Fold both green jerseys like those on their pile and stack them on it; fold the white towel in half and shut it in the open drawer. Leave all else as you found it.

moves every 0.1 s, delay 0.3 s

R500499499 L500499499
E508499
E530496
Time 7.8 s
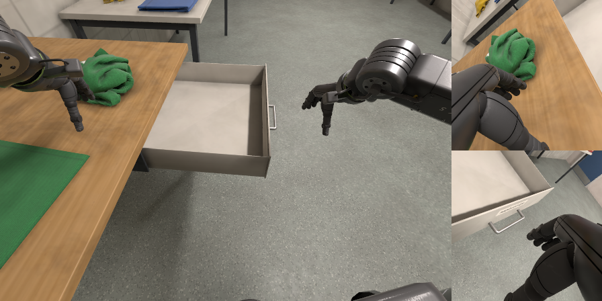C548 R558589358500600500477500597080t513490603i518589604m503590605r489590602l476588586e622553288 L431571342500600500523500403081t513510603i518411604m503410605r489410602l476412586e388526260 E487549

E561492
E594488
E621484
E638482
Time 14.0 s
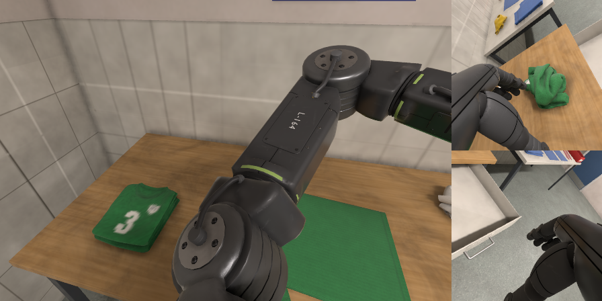C534 R619593161500600500600500509080t513490603i518589604m503590605r489590602l476588586e539557109 L621575290500600500400500491081t513510603i518411604m503410605r489410602l476412586e545529344 E586535

E470511
E441523
E410535
E383546
E361555
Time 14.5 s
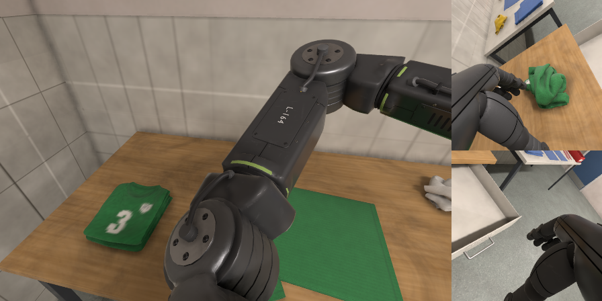C537 R626593174500600500598500519080t513490603i518589604m503590605r489590602l476588586e552556113 L614574302500600500402500481081t513510603i518411604m503410605r489410602l476412586e533529348 E580537

E347560
E342562
E347560
E361555
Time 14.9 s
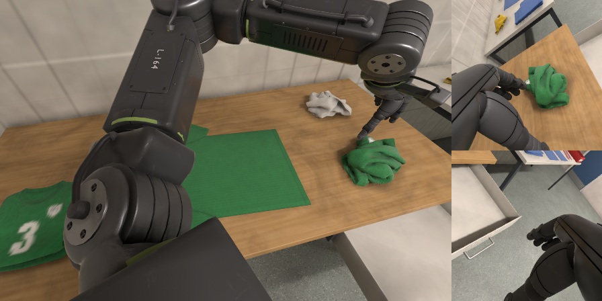C548 R639589238500600500579500562080t513490603i518589604m503590605r489590602l476588586e601553150 L570571346500600500421500438081t513510603i518411604m503410605r489410602l476412586e477526350 E552548

E382547
E410535
E443522
hold
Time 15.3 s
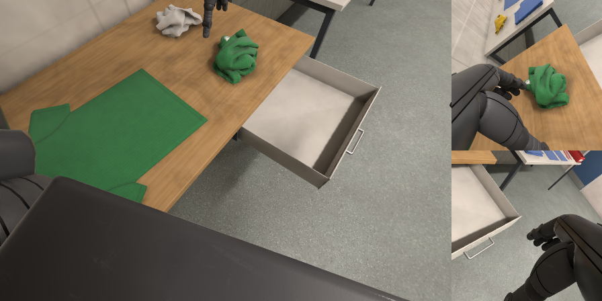C564 R604586329500600500519500598080t513490603i518589604m503590605r489590602l476588586e633549238 L481568366500600500481500402081t513510603i518411604m503410605r489410602l476412586e408522308 E511564

hold
hold
hold
hold
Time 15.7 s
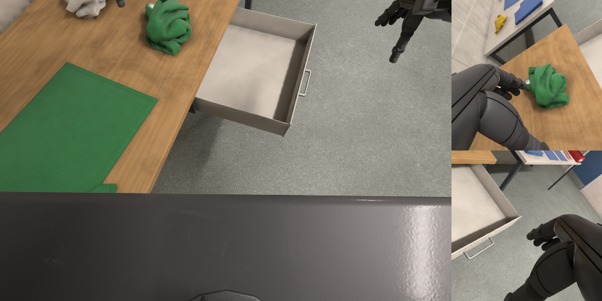C568 R585585347500600500500500600080t513490603i518589604m503590605r489590602l476588586e631548264 L457567360500600500500500400081t513510603i518411604m503410605r489410602l476412586e396521290 E500569

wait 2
B500500503
B501499509
B502497516
B503495524
B504494532
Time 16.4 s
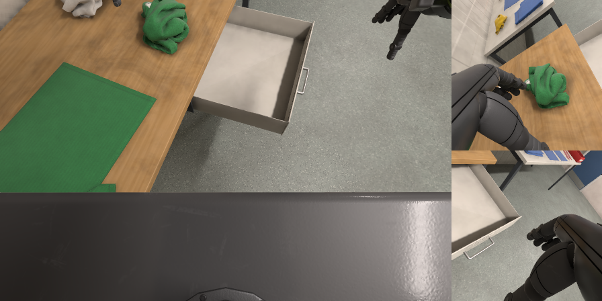C568 R584585348500600500499500600080t513490603i518589604m503590605r489590602l476588586e630548265 L456567360500600500501500400081t513510603i518411604m503410605r489410602l476412586e396521289 E500569

B505494540
B505493547
B506491553
B507490558
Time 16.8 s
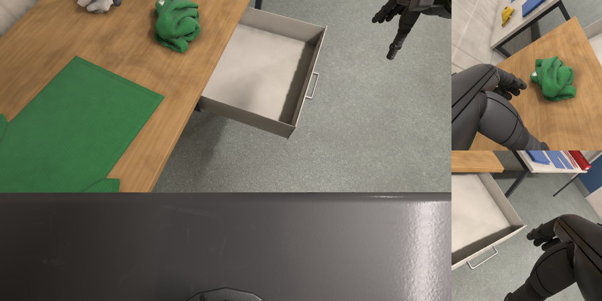C568 R584585348500600500499500600080t513490603i518589604m503590605r489590602l476588586e630548265 L456567360500600500501500400081t513510603i518411604m503410605r489410602l476412586e396521290 E500569

B507489564
B508489569
B509488573
B509488576
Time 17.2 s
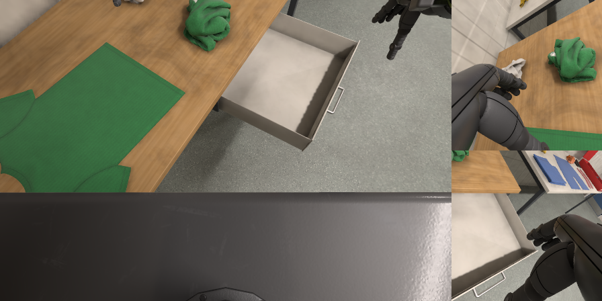C568 R584585348500600500499500600080t513490603i518589604m503590605r489590602l476588586e630548269 L456567360500600500501500400081t513510603i518411604m503410605r489410602l476412586e395521287 E500569

B510487579
B510487580
B510487582
B510487582
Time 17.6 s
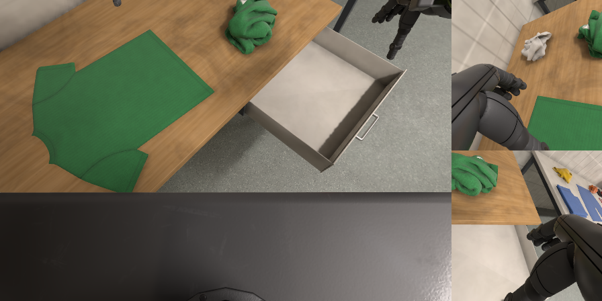C568 R584585348500600500499500600080t513490603i518589604m503590605r489590602l476588586e630548265 L456567360500600500501500400081t513510603i518411604m503410605r489410602l476412586e396521289 E500569

B510486582
B509487580
B509487578
B509488575
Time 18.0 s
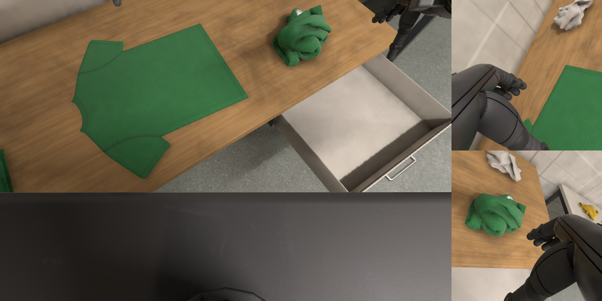C568 R584585348500600500499500600080t513490603i518589604m503590605r489590602l476588586e630548265 L456567360500600500501500400081t513510603i518411604m503410605r489410602l476412586e396521289 E500569

B509488572
B508489568
B508490563
B507491557
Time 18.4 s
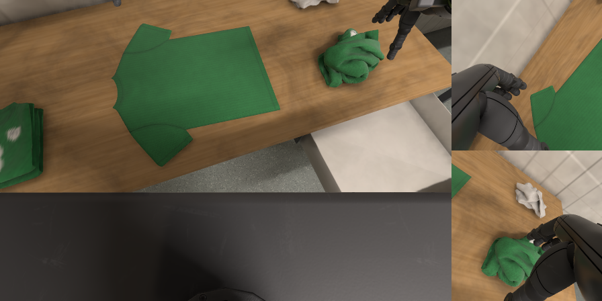C568 R584585348500600500499500600080t513490603i518589604m503590605r489590602l476588586e630548269 L456567360500600500501500400081t513510603i518411604m503410605r489410602l476412586e395521287 E500569

B506491552
B505492545
B504494538
B503495530
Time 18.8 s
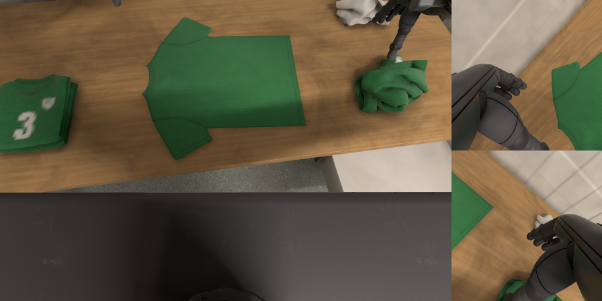C568 R584585348500600500499500600080t513490603i518589604m503590605r489590602l476588586e630548265 L456567360500600500501500400081t513510603i518411604m503410605r489410602l476412586e396521289 E500569

B503496523
B502497515
B501499507
hold
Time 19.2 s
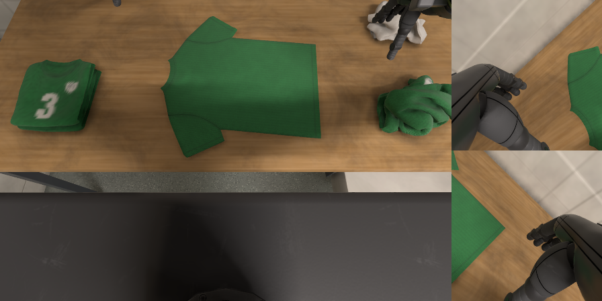C568 R584585348500600500499500600080t513490603i518589604m503590605r489590602l476588586e630548266 L456567360500600500501500400081t513510603i518411604m503410605r489410602l476412586e396521289 E500569

hold
hold
hold
hold
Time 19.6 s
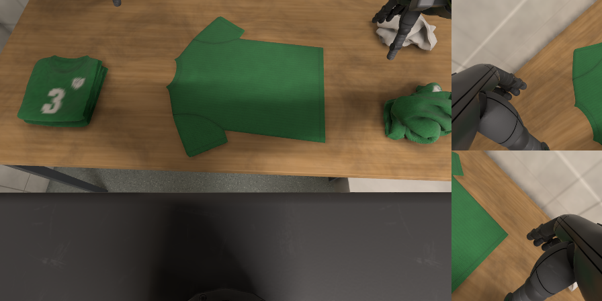C568 R584585348500600500499500600080t513490603i518589604m503590605r489590602l476588586e630548265 L456567360500600500501500400081t513510603i518411604m503410605r489410602l476412586e396521289 E500569

E500489
E500468
E500449
E500446
E500462
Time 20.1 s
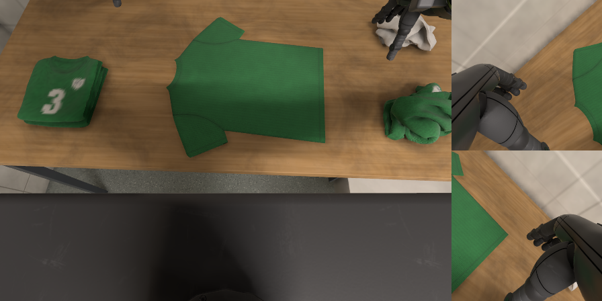C567 R584585348500600500499500600080t513490603i518589604m503590605r489590602l476588586e630549264 L456567360500600500501500400081t513510603i518411604m503410605r489410602l476412586e396521289 E500567

hold
hold
hold
hold
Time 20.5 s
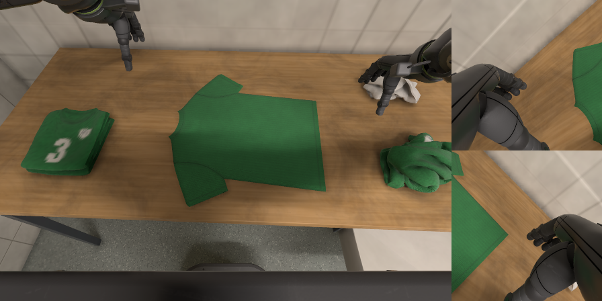C555 R584587345500600500499500600080t513490603i518589604m503590605r489590602l476588586e630551262 L456569357500600500501500400081t513510603i518411604m503410605r489410602l476412586e396524286 E500556

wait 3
R497500498500500501500
R493501497499500505500
R486502495497500510500
R478502494495500516500
R469502492493501523500
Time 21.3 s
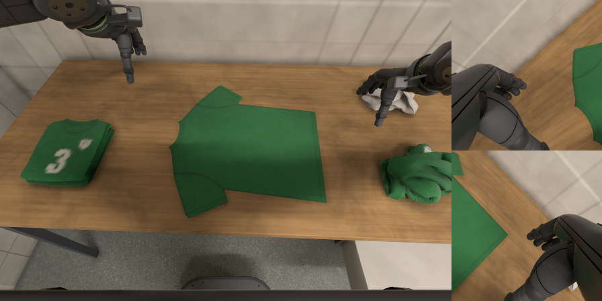C555 R583588345500600500499500600080t513490603i518589604m503590605r489590602l476588586e630551262 L456570357500600500501500400081t513510603i518411604m503410605r489410602l476412586e396524285 E500555

R462500490491502529500
R457496488489504535500
R453489487487506540500
R451481488484509546500
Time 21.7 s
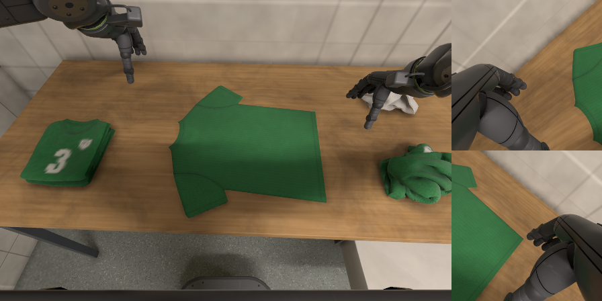C555 R574589343479597493499507600080t513490603i518589604m503590605r489590602l476588586e630552262 L456570357500600500501500400081t513510603i518411604m503410605r489410602l476412586e396524285 E500555

R452472491481512551500
R456463497477516555500
R464455504473520558500e500502502
R476450513469523560500e500501502
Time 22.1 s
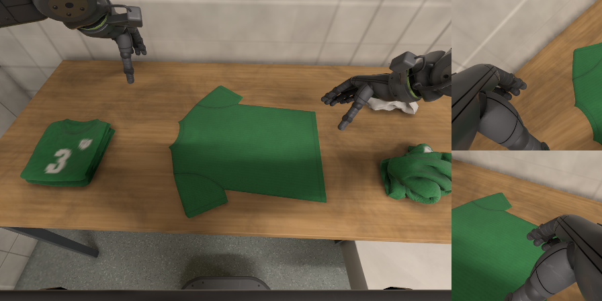C555 R559585339441579483499520598080t513490603i518589604m503590605r489590602l476588586e630553262 L456570357500600500501500400081t513510603i518411604m503410605r489410602l476412586e396524285 E500555

R490450523465527562500
R506455534461531563500
R522465542456534563500
R535480546452535562500
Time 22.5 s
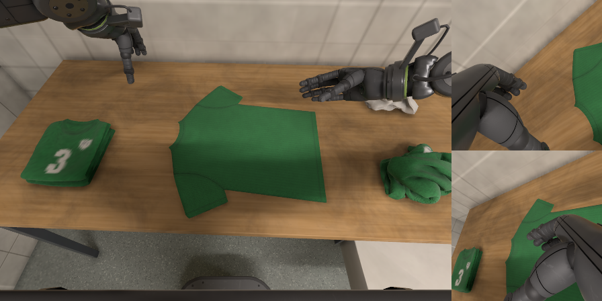C555 R544569339403519485496549587080t513490603i518589604m503590605r489590602l476588586e630554262 L456570357500600500501500400081t513510603i518411604m503410605r489410602l476412586e396524285 E500555

R544497545449536560500
R547515539446535558500
R545532529444534555500e500499499
R540548517442533552500e501500498
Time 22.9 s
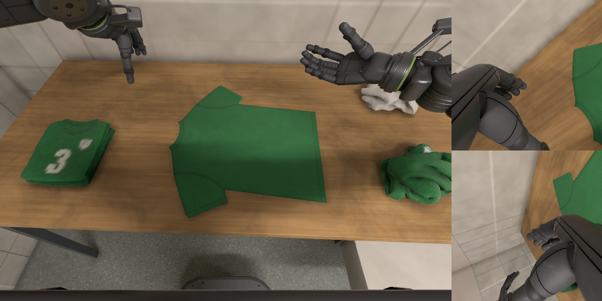C555 R552554357424448539472580553080t513490603i518589604m503590605r489590602l476588586e630557262 L456570357500600500501500400081t513510603i518411604m503410605r489410602l476412586e396524285 E500555

R532562503440531548500
R523570488439529545500
R512572474440527541500
R503569462441525537500
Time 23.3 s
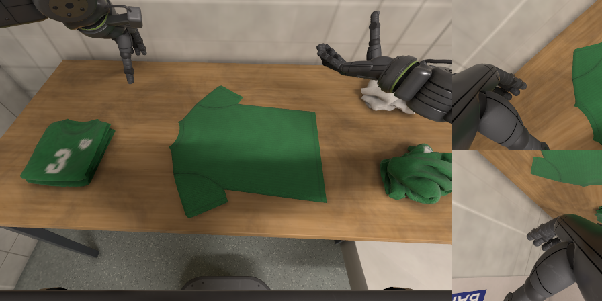C555 R569565369485463592434573518080t513490603i518589604m503590605r489590602l476588586e630556262 L456570357500600500501500400081t513510603i518411604m503410605r489410602l476412586e396524285 E500555

R495562452442522532500
R490552445444519528500
R487541441447517525500
R486530441451514521500
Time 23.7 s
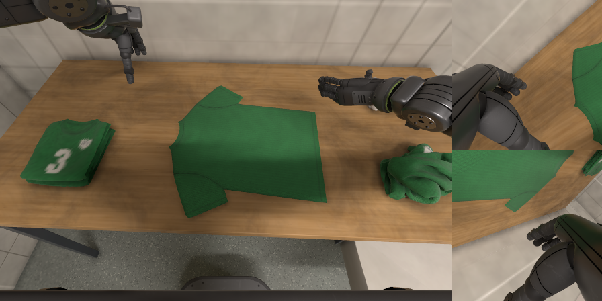C555 R575589362516526595410544503080t513490603i518589604m503590605r489590602l476588586e631556261 L456570357500600500501500400081t513510603i518411604m503410605r489410602l476412586e396524285 E500555

R487521443455512518500
R488512448460510515500
R489505454466508513500
R490501462472505510500
